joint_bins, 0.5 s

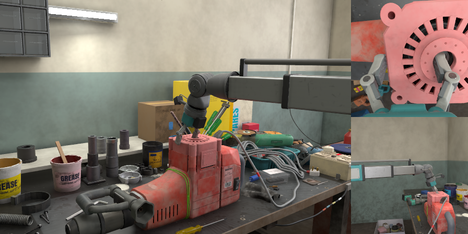R joints -13 156 134 -3 -69 11, 871 173 239, 36 3 -93, 4 -100 -1, 54. Torso joints 740. Camera 94 783 482, 80 -58 -17, -59 -81 1

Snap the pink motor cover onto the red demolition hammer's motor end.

128 127 127 129 129 128 255 128
